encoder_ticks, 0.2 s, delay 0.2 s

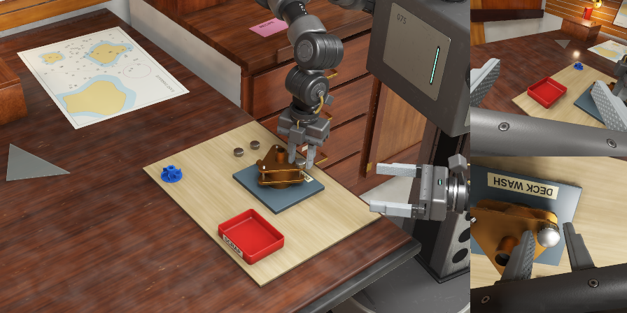R joints 110 -7 -106 92 -71 19 154, 463 50 97, 0 0 -100, -58 82 0, 35. L joints 6 52 33 131 -60 6 -101, 482 352 255, 74 -66 -11, -67 -74 -5, 110. Torso joints 618. Base. Camera 1146 1081 1065, -35 -71 -62, -90 44 1
3295,1964,845,3092,1242,2264,3806,35,2116,2639,2427,3539,1366,2117,901,110,618,0,0,2048

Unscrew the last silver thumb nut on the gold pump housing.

3296,1963,846,3090,1241,2266,3805,16,2116,2639,2427,3538,1366,2117,901,110,618,0,0,2048
